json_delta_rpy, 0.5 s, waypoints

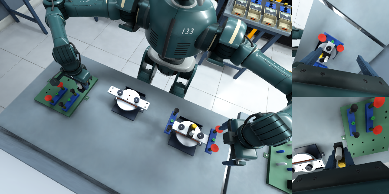R 404 -283 135, -1 -1 -100, 0 -100 1, 23. L 407 346 216, -1 1 -100, 94 33 -1, 110. Base. Camera 629 108 757, -44 -15 -89, -43 90 6

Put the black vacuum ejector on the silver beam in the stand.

{"right": {"position": {"x": -51.8, "y": 164.9, "z": 13.3}, "rotation": {"roll": 0.2, "pitch": 0.3, "yaw": 0.0}, "grip": 0.10}, "left": {"position": {"x": 0.0, "y": 0.2, "z": 0.1}}}
